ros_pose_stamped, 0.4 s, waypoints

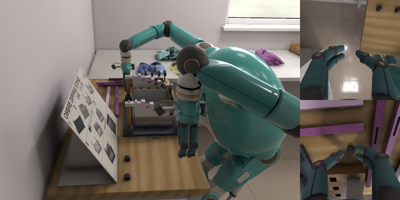R 491 -356 30, 0 0 -100, 1 -100 0, 28, tips 0 -23 146, 12 22 146, -12 22 146. L 334 512 226, 0 1 -100, 2 -100 -1, 26, tips 0 22 145, 12 -21 147, -12 -21 146. Base. Camera 475 1084 648, -8 -89 -44, -100 7 3
right_pose: {position: {x: 0.4907, y: -0.3563, z: 0.0304}, orientation: {x: -1.000, y: -0.004, z: 0.001, w: 0.000}}
right_gripper: {position: 0.0279}
right_thumb: {thumb_x: 0.0000, thumb_y: -0.0231, thumb_z: 0.1456}
right_index: {index_x: 0.0115, index_y: 0.0220, index_z: 0.1464}
right_middle: {middle_x: -0.0115, middle_y: 0.0218, middle_z: 0.1464}
left_pose: {position: {x: 0.3340, y: 0.5116, z: 0.2264}, orientation: {x: -1.000, y: -0.008, z: -0.002, w: 0.003}}
left_gripper: {position: 0.0264}
left_thumb: {thumb_x: 0.0000, thumb_y: 0.0224, thumb_z: 0.1454}
left_index: {index_x: 0.0115, index_y: -0.0213, index_z: 0.1467}
left_middle: {middle_x: -0.0115, middle_y: -0.0210, middle_z: 0.1464}
base: {forward: 0.0000, left: 0.0000, turn_left: 0.000}

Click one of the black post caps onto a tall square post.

right_pose: {position: {x: 0.4907, y: -0.3563, z: 0.0194}, orientation: {x: -1.000, y: -0.003, z: 0.001, w: 0.000}}
right_gripper: {position: 0.0228}
right_thumb: {thumb_x: 0.0000, thumb_y: -0.0191, thumb_z: 0.1456}
right_index: {index_x: 0.0115, index_y: 0.0180, index_z: 0.1464}
right_middle: {middle_x: -0.0115, middle_y: 0.0178, middle_z: 0.1463}
left_pose: {position: {x: 0.3339, y: 0.5117, z: 0.2264}, orientation: {x: -1.000, y: -0.008, z: -0.002, w: 0.003}}
left_gripper: {position: 0.0266}
left_thumb: {thumb_x: 0.0000, thumb_y: 0.0219, thumb_z: 0.1454}
left_index: {index_x: 0.0115, index_y: -0.0214, index_z: 0.1467}
left_middle: {middle_x: -0.0115, middle_y: -0.0205, middle_z: 0.1464}
base: {forward: -0.0001, left: 0.0000, turn_left: 0.000}
